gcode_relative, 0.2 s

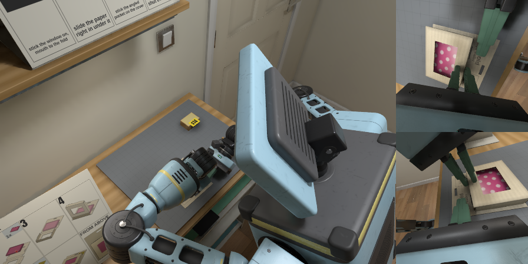R 409 -10 29, 9 86 -51, 100 -10 0, 0. L 440 43 46, 29 -4 -96, -95 12 -29, 12. Base. Camera 90 478 990, 38 -52 -76, -79 -61 3

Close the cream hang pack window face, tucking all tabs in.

T1 G91 G1 X-0.6 Y-1.0 Z12.0
T2 G91 G1 X-0.4 Y0.1 Z12.5 A0.0 B0.0 C0.0 S11.5
